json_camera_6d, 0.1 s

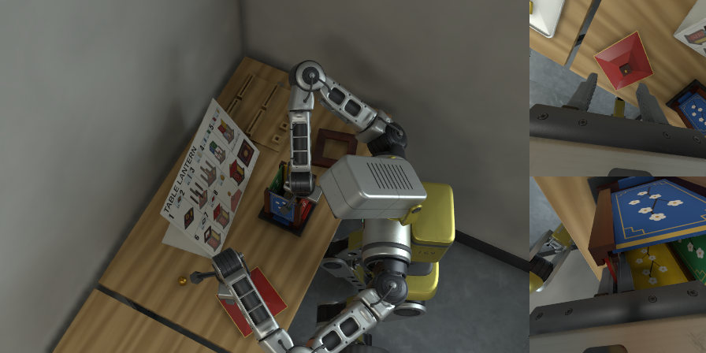R 129 59 1904, 13 21 97, -89 -40 21, 2. L -89 305 1664, 1 46 89, 9 -89 46, 60. Base. Camera 1856, -1 -46 -89
{"right": {"position": [0.129, 0.059, 1.904], "rotation": [-0.429, 0.893, -0.137, -0.894, -0.398, 0.208], "gripper": 0.002}, "left": {"position": [-0.089, 0.305, 1.664], "rotation": [-0.995, -0.080, 0.052, 0.095, -0.885, 0.455], "gripper": 0.060}, "base": [0.000, 0.000, 0.000]}

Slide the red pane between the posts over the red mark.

{"right": {"position": [0.129, 0.058, 1.904], "rotation": [-0.429, 0.893, -0.138, -0.894, -0.398, 0.208], "gripper": 0.028}, "left": {"position": [-0.089, 0.305, 1.664], "rotation": [-0.995, -0.080, 0.052, 0.095, -0.885, 0.455], "gripper": 0.060}, "base": [0.000, 0.000, 0.000]}
